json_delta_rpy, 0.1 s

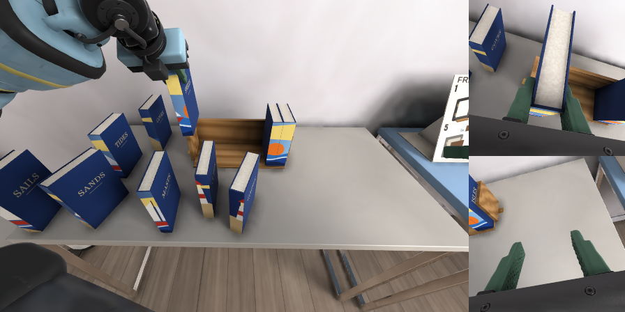R 545 -297 265, 73 21 -65, 28 -96 0, 60. L 582 287 317, 68 18 -71, 32 -95 6, 31. Base. Head 17 42. Camera 213 25 459, 71 22 -67, 30 -96 0

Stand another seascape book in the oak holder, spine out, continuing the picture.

{"left": {"position": {"x": 9.1, "y": -20.7, "z": -10.2}, "rotation": {"roll": -0.1, "pitch": 0.0, "yaw": -0.3}, "grip": 0.18}}
